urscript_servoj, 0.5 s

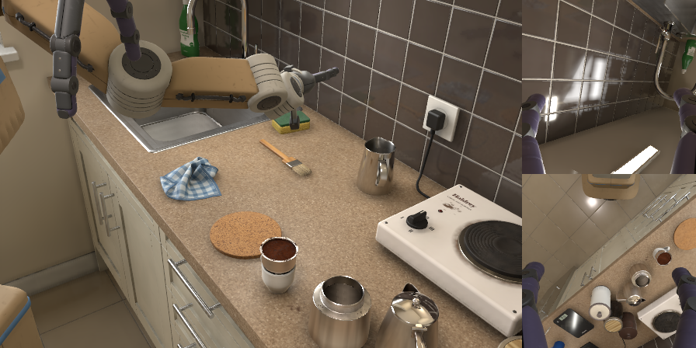R joints 149 -17 -121 70 -62 69 88, 347 -4 500, 0 0 -100, 0 100 0, 126, tips 0 -74 146, 0 74 147. L joints 57 -15 64 59 43 31 -111, 471 613 267, 3 98 -22, -98 -2 -22, 126, tips 0 74 146, 0 -74 147. Torso joints 737. Camera 604 -467 699, -17 83 -53, 98 20 1
servoj([2.6055, -0.2898, -2.1173, 1.2193, -1.0874, 1.2115, 1.5288]) # right
rq_move(0) # right
set_thumb([0.000, -0.074, 0.146]) # right
set_index([0.000, 0.074, 0.147]) # right
servoj([0.9893, -0.2624, 1.1113, 1.0263, 0.7456, 0.5406, -1.9420]) # left
rq_move(0) # left
set_thumb([0.000, 0.074, 0.146]) # left
set_index([0.000, -0.074, 0.147]) # left
set_torso([0.737])

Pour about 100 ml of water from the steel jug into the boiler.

servoj([2.6038, -0.2881, -2.1180, 1.2201, -1.0878, 1.2102, 1.5272]) # right
servoj([0.6430, 0.0893, 0.9277, 0.8034, 0.1622, 0.3206, -1.9996]) # left
